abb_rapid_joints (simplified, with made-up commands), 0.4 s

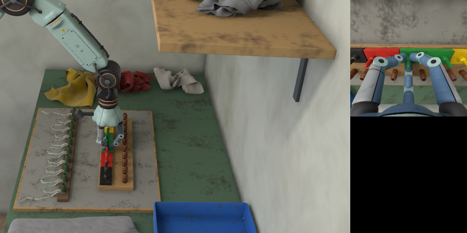R joints 3 49 84 0 41 -63, 570 -36 855, 1 0 -100, 51 86 0, 8, tips 0 -13 146, 10 5 147, -10 6 146. Torso joints 306. Base. Camera 556 -1575 1861, 13 86 -50, 99 -10 8
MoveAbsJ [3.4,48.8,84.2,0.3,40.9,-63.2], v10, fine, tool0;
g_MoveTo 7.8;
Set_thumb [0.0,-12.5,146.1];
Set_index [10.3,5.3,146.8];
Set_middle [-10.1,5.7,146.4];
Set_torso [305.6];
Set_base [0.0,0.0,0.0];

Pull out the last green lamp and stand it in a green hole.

g_MoveTo 14.2;
Set_thumb [0.0,-15.5,146.1];
Set_index [13.3,7.3,146.8];
Set_middle [-13.2,7.7,146.4];
